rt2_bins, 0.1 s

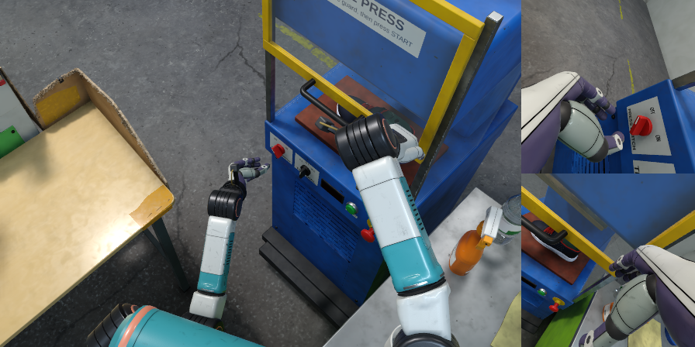R 599 75 1196, 0 0 -100, 100 0 0, 93, tips 15 -10 122, 21 103 119, 4 105 123, -13 105 119, -28 101 98. L 620 431 777, 94 -16 -30, 0 -89 45, 28, tips 15 -26 122, 21 -69 123, 4 -69 123, -12 -70 120, -28 -71 108. Camera 93 -156 2013, 35 39 -85, 72 -69 -2

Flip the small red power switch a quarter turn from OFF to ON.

0 128 128 128 128 128 128 0 128 128 128 128 128 128 128 128 128 128 128 128 128 128 128 134 128 128 119 128 128 178 128 128 128 128 128 128 128 128 128 128 128 128 128 128 128
